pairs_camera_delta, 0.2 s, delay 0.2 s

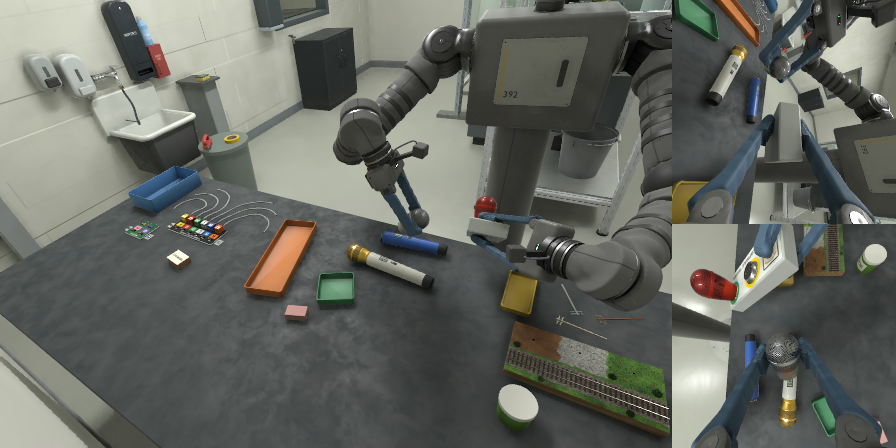R 178 -5 794, 52 78 35, -37 57 -74, 42. L 304 10 727, -38 -26 89, 29 -95 -15, 30. Camera 661, -11 -79 -60

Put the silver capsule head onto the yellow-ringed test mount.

R: position x=+55 y=-25 z=-8 rotation rx=-10.1 ry=-10.4 rz=-14.7 grip=-10 | L: position x=+0 y=-1 z=-1 rotation rx=+0.5 ry=+0.1 rz=-0.2 grip=-10
